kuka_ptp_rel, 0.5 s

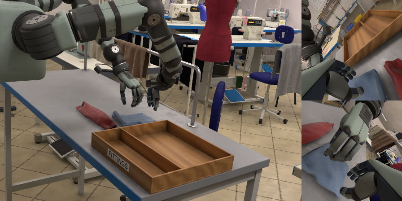R joints 114 20 22 84 -13 -27 -80, 551 -103 896, 3 4 -100, 24 97 5, 28, tips 12 19 105, 18 60 106, 4 60 105, -11 61 102. L joints 113 9 41 100 3 -2 -68, 469 -61 903, 2 -7 -100, -31 95 -7, 30, tips 12 -18 104, 18 -60 105, 4 -60 105, -10 -61 102. Torso joints 748. Base. Camera -320 -1207 1354, 59 75 -30, 80 -59 9

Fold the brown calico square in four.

R: PTP_REL {A1 6.50, A2 4.76, A3 1.24, A4 12.66, A5 4.42, A6 17.71, A7 10.63}
R: GRIP(32.1)
R: SET_thumb({thumb_x 0.9, thumb_y -1.5, thumb_z 0.0})
R: SET_index({index_x 0.0, index_y 1.0, index_z 0.0})
R: SET_middle({middle_x -0.1, middle_y 2.3, middle_z 0.1})
R: SET_ring({ring_x -0.1, ring_y 2.0, ring_z 0.1})
L: PTP_REL {A1 4.59, A2 6.70, A3 -0.29, A4 9.99, A5 3.29, A6 13.04, A7 10.25}
L: GRIP(32.2)
L: SET_thumb({thumb_x 0.4, thumb_y 1.3, thumb_z 0.0})
L: SET_index({index_x 0.1, index_y -1.9, index_z 0.1})
L: SET_middle({middle_x 0.0, middle_y -1.9, middle_z 0.1})
